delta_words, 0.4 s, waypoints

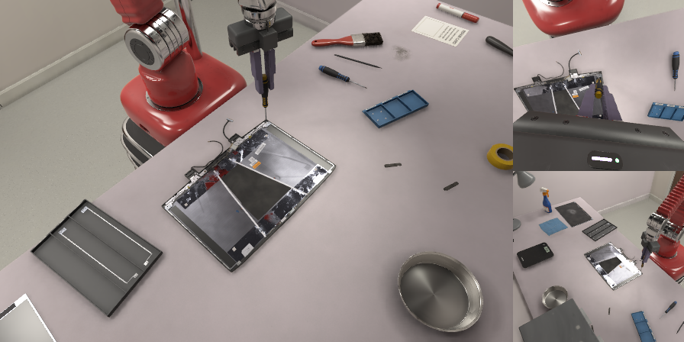R -16 576 657, 1 100 -3, 89 0 45, 17. Camera 720, -5 82 58, 100 6 0

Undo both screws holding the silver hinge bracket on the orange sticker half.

R left 2 up 1 cw 43 close 9
